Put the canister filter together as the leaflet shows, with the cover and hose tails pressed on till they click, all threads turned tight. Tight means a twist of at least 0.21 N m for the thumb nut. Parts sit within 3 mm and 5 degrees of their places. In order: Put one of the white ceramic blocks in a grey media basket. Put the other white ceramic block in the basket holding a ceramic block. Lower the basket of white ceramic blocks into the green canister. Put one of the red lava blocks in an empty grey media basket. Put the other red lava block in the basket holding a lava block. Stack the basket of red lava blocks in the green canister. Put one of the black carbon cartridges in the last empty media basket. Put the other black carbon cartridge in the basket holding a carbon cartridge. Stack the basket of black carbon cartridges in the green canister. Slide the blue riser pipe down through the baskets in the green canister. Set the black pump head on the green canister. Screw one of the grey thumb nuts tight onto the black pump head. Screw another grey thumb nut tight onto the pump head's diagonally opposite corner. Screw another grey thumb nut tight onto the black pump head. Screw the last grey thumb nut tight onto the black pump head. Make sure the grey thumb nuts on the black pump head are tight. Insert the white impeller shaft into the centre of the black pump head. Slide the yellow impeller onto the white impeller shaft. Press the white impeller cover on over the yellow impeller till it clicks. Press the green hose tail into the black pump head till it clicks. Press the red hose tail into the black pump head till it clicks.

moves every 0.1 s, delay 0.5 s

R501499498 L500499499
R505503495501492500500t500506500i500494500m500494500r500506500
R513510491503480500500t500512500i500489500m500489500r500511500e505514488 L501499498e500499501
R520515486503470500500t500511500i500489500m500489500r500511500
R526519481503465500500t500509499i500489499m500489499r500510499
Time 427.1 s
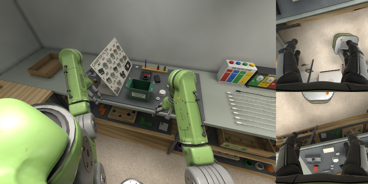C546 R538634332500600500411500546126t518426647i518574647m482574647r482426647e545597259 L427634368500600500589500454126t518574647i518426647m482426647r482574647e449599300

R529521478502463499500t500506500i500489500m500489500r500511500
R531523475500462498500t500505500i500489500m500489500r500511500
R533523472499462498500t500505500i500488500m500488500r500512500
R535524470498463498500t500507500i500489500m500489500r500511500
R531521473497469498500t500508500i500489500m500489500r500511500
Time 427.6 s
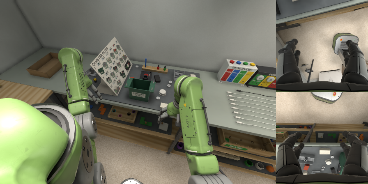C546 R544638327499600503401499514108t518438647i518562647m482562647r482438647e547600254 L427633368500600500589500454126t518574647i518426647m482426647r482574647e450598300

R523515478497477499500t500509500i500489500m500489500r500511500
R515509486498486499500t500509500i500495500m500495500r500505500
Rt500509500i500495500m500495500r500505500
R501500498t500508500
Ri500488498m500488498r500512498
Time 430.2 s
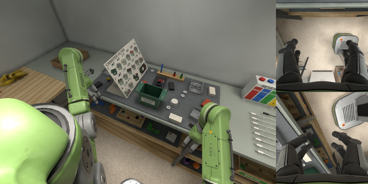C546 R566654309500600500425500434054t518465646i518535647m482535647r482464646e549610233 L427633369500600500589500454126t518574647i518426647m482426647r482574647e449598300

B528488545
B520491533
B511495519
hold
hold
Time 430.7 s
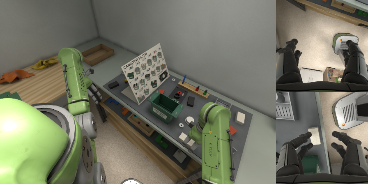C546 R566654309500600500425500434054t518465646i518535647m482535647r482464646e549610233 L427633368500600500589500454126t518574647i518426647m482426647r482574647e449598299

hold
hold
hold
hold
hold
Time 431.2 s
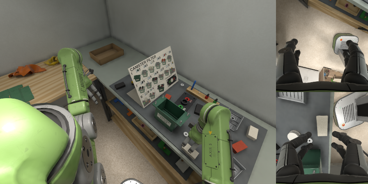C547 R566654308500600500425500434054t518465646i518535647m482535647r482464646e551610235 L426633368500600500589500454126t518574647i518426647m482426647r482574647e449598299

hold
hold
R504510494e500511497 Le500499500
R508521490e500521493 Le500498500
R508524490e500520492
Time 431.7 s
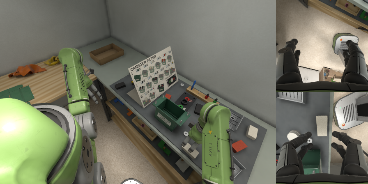C546 R567654309500600500425500434054t518465646i518535647m482535647r482464646e551610235 L427633368500600500589500454126t518574647i518426647m482426647r482574647e449598300

R506520492501499500500
R503518494
R502515497
R501515499
R500513499
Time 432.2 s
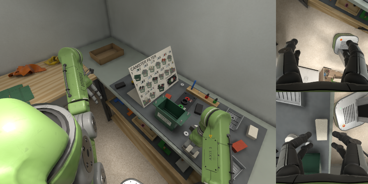C546 R569659307500600500425500434054t518465646i518535647m482535647r482464646e552614234 L427632368500600500589500454126t518574647i518426647m482426647r482574647e449597300

R500508499
hold
hold
Rt500502500i500497500m500497500r500503500
Rt500504500i500495500m500495500r500505500
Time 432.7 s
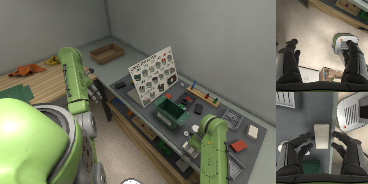C546 R570668305500600500425500433054t518465646i518535647m482535647r482464646e551619231 L427632368500600500589500454126t518574647i518426647m482426647r482574647e449597300

Rt500504500
Rt500504500i500495500m500495500r500505500
Rt500504500i500495500m500495500r500505500
Rt500504500i500495500m500495500r500505500
Rt500504500i500495500m500495500r500505500
Rt500501500i500499500m500499500r500500499
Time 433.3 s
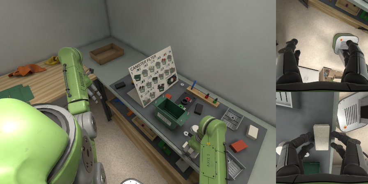C546 R570670305500600501426500433049t518467646i518532647m482532647r482467647e551621231 L427632368500600500589500454126t518574647i518426647m482426647r482574647e449597300

Rt500505499i500491498m500491498r500509498
Rt500512496i500481494m500481494r500519494
Rt500517494i500474490m500474490r500526491
Ri500476491m500475491
Rt500516495
Rm500476492
hold
R500498499
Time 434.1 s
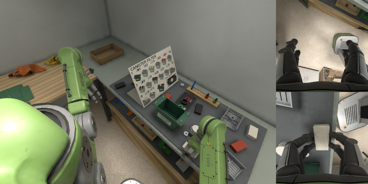C546 R570670305500600500426500433037t518473646i518526646m482526646r482473646e551621231 L427632368500600500589500454126t518574647i518426647m482426647r482574647e449597300

R500492499
R500483498
R500473498
R501467498
R504468498500501500500e502486506
R510474497500502500500e503491507
R522483496500504500500e505496506
R534492493500507500500e508498505
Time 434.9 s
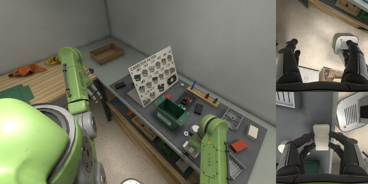C546 R570666305500600501426501433036t518473646i518526646m482526646r482473646e551619231 L427632368500600500589500454126t518574647i518426647m482426647r482574647e449597300

R547497489500509501500
R557498486500509501500
R561499485499508500500
R561500484499506499500
R559500482500506499500
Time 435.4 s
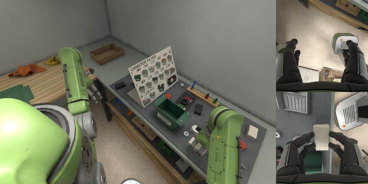C546 R575652304500600501423501436036t518473646i518526646m482526646r482473646e553614233 L427633368500600500589500454126t518574647i518426647m482426647r482574647e449597300

R555500481500506499500
R544500483500505499500
R530500487500504499500
R515500493
hold
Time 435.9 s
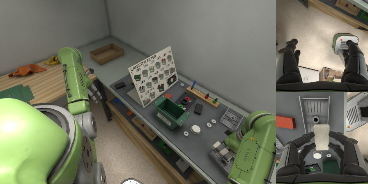C546 R604651297498600500415499448036t518473646i518526646m482526646r482473646e561611238 L427632368500600500589500454126t518574647i518426647m482426647r482574647e449597300

hold
hold
hold
hold
B501499504
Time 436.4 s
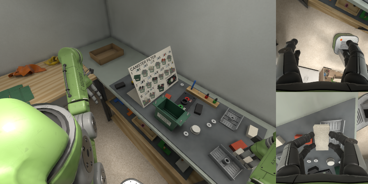C546 R624652290499600500411499455036t518473646i518526646m482526646r482473646e570610240 L427632368500600500589500454126t518574647i518426647m482426647r482574647e449597300

B505497516
B511495534
R501500500 B516492549
B519490559
B520489565
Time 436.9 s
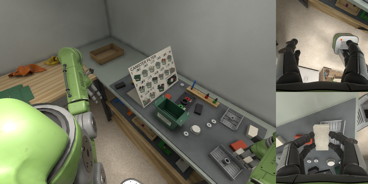C546 R624652290499600500411499455036t518473646i518526646m482526646r482473646e570610240 L427632368500600500589500454126t518574647i518426647m482426647r482574647e449597300

B520490565
B519491560
B515492549
B510495535
B505498517
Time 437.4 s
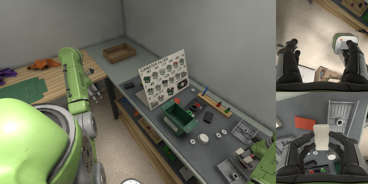C546 R624652290499600500411499455036t518473646i518526646m482526646r482473646e570610240 L427633369500600500589500454126t518574647i518426647m482426647r482574647e449597300

hold
hold
hold
hold
hold
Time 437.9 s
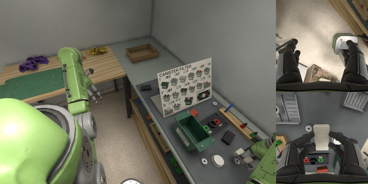C547 R624652290499600500411499455036t518473646i518525646m482526646r482473646e569610239 L426633368500600500589500454126t518574647i518426647m482426647r482574647e449597299

R512500497500502500500
R525500493500503499500
R539502490500503499500
R548505488500503499500
R551507487500503500500
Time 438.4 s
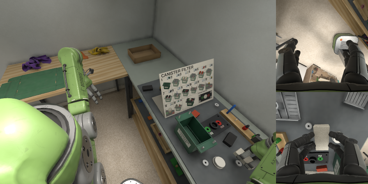C546 R624652290499600500411499455036t518473646i518525646m482526646r482473646e570610240 L427632368500600500589500454126t518574647i518426647m482426647r482574647e449597300

R549509487500502500500
R539507488501501499500
R527504491
R513501494
hold
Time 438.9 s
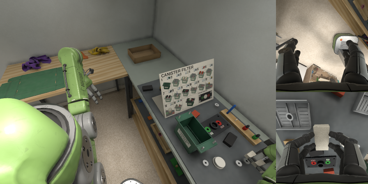C546 R639653287500600500409500459036t518473646i518525646m482526646r482473646e579610243 L427632368500600500589500454126t518574647i518426647m482426647r482574647e449597300

R499499499
hold
hold
hold
hold
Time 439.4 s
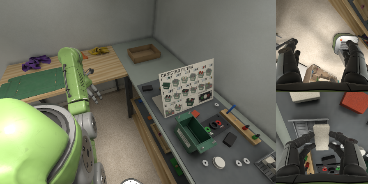C546 R657657282499600500408499461036t518473646i518525646m482526646r482473646e591608244 L426632368500600500589500454126t518574647i518426647m482426647r482574647e449597300

R499499499
hold
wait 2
R499506498502500495500
R499512496504501490500
R498515496504501492500
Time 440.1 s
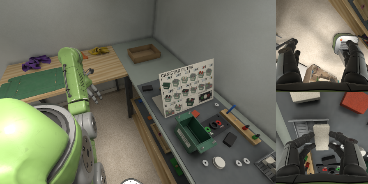C546 R657657282500600500408500461036t518473646i518525646m482526646r482473646e591608244 L427632368500600500589500454126t518574647i518426647m482426647r482574647e449597300

R499516498
R500516499
R500514499
R501511500
R501508500
hold
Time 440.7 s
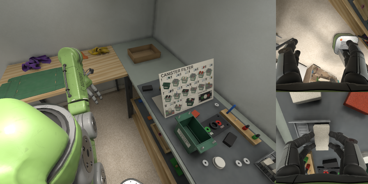C546 R657661281509599504408510462036t518473646i518525646m482526646r482473646e586615241 L427632368500600500589500454126t518574647i518426647m482426647r482574647e449597300

R500500499
hold
hold
Rt500512496i500482494m500482494r500519494
Rt500504499i500494499m500494499r500507499
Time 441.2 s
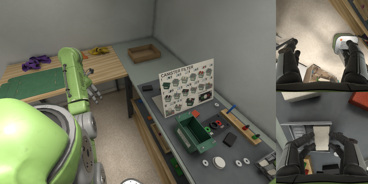C546 R657669281510599505408511462036t518473646i518525646m482526646r482473646e585618241 L427632368500600500589500454126t518574647i518426647m482426647r482574647e449597300

Rt500499500i500501500m500501500r500499500
Rt500499500i500501500m500501500r500499500
R499499499t500499500i500501500m500501500r500499500
R499492499
R499483499
R500474499i500501500m500501500
R501469499500501500500t500498500i500504500m500504500r500497500
R505471495500508501500t500494500i500508500m500507500r500493500
R509477491501517502500m500507500
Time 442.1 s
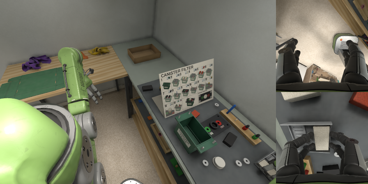C546 R658669281510599505408511462040t518471646i518528646m482528646r482471646e585618241 L427632368500600500589500454126t518574647i518426647m482426647r482574647e449597300

R515487487502526503500
R519496485502533503500t500498500
R522500483501536504500
R522500482501537504500
R522499482501536503500
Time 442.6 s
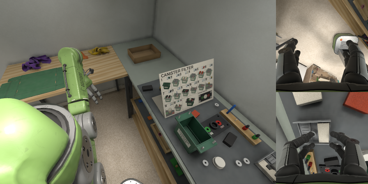C546 R659656281510599504406511467046t518469646i518531646m482531646r482469646e587613242 L427632368500600500589500454126t518574647i518426647m482426647r482574647e449597300

R522499482501536503500
R523499481500537503500
R522500481499536502500
R520499483499532502500
R516499487500525501500
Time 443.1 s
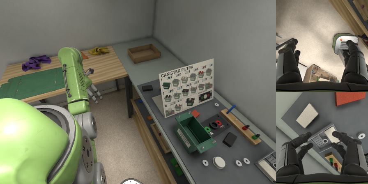C546 R669653273505600503404504526055t518465646i518536646m482536646r482465646e597609241 L427632368500600500589500454126t518574647i518426647m482426647r482574647e449597300

R509499492500515500500
hold
hold
hold
hold
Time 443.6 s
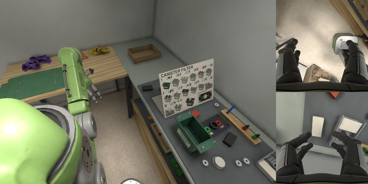C546 R681653263500600500440500580055t518465646i518536646m482536646r482464646e608605240 L427632368500600500589500454126t518574647i518426647m482426647r482574647e449597300

hold
hold
hold
R494509495
R490520491
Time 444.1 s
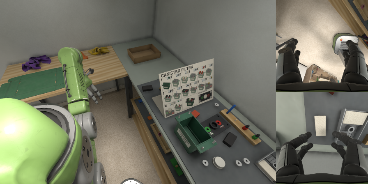C546 R683653261500600500451500587055t518465646i518536646m482536646r482464646e610605239 L427632368500600500589500454126t518574647i518426647m482426647r482574647e449597300

R490524491
R493521493
R495519495
R497516497
R498515499500500501500
R499513500
R499508499
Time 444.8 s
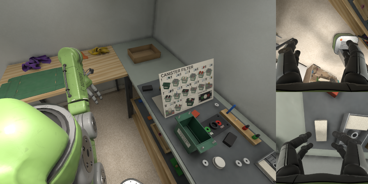C546 R680660259500600500451500587055t518465646i518536646m482536646r482464646e607610237 L427632368500600500589500454126t518574647i518426647m482426647r482574647e449597300

hold
hold
Rt500502500i500498500m500497500r500503500
Rt500504500i500495500m500495500r500505500
R500499500
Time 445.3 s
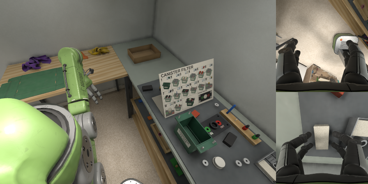C546 R679669258499600500451500587055t518465646i518536646m482536646r482464646e606614237 L427632368500600500589500454126t518574647i518426647m482426647r482574647e449597300

Rt500504500i500495500m500495500r500505500
Rt500504500i500495500m500495500r500505500
Rt500504500i500495500m500495500r500505500
Rt500504500i500495500m500495500r500505500
Rt500504500i500495500m500500501r500499500
